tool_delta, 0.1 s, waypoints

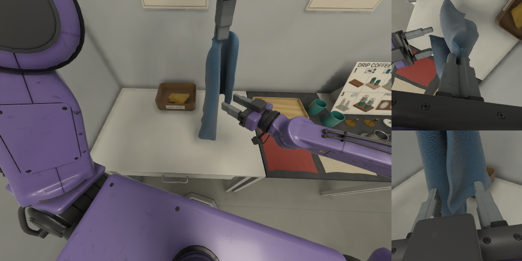R 123 338 327, -64 21 74, 75 0 66, 50. L 64 146 377, 0 100 0, -30 0 95, 5. Base. Head 17 58. Camera 1474, 0 85 53, 100 0 0

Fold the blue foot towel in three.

R499500508500500500450 L500499500500500500495 E499500
